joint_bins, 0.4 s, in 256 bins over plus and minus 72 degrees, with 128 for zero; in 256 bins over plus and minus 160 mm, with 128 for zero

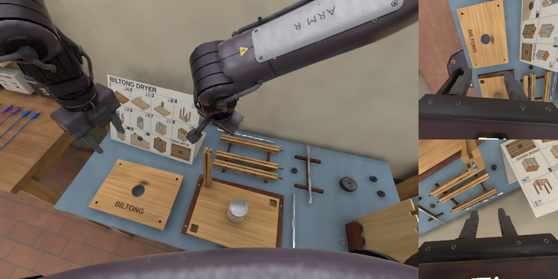R joints 128 11 -125 113 -62 4 -133, 488 -64 308, 38 -12 -92, 62 77 16, 36. L joints 139 48 -126 120 -77 28 -150, 416 220 372, -1 0 -100, 82 -57 -1, 59. Torso joints 761. Base. Head -4 54. Camera 130 -4 742, 58 -4 -81, -7 -100 0

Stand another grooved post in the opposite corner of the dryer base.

125 153 120 116 136 137 118 89 128 128 128 128 128 128 128 136 128 128 128 128 128 128
